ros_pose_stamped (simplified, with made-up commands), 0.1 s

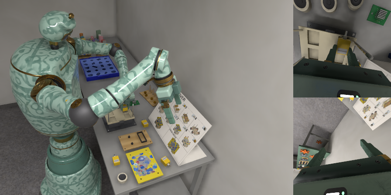R 550 -414 496, 37 -18 -91, 44 90 0, 110. L 393 105 93, -4 12 -99, 97 25 0, 33. Base. Camera 326 -1008 1008, 15 79 -59, 99 -14 6
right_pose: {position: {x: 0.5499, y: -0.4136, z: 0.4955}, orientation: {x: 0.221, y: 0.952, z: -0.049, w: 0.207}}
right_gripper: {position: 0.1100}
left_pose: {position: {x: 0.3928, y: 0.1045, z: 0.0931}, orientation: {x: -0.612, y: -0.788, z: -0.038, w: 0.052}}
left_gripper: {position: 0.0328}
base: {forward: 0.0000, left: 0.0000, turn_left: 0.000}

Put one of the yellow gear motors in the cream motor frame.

right_pose: {position: {x: 0.5498, y: -0.4136, z: 0.4956}, orientation: {x: 0.221, y: 0.952, z: -0.049, w: 0.207}}
left_pose: {position: {x: 0.3932, y: 0.1044, z: 0.0837}, orientation: {x: -0.609, y: -0.791, z: -0.038, w: 0.052}}
left_gripper: {position: 0.0198}
base: {forward: 0.0001, left: -0.0001, turn_left: 0.000}
